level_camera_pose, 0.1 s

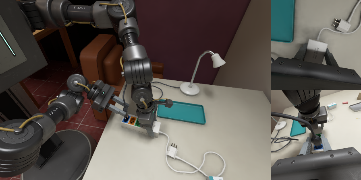R -53 456 382, 84 49 -23, -27 1 -96, 33. L 68 537 347, 25 97 -8, -30 0 -95, 56. Camera 569, -1 67 74, 100 2 0
R487614345584549477473501404033 L517634337525597492470500405056

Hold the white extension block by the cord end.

R487616345582550473468500405000 L517634337525597492470500405046
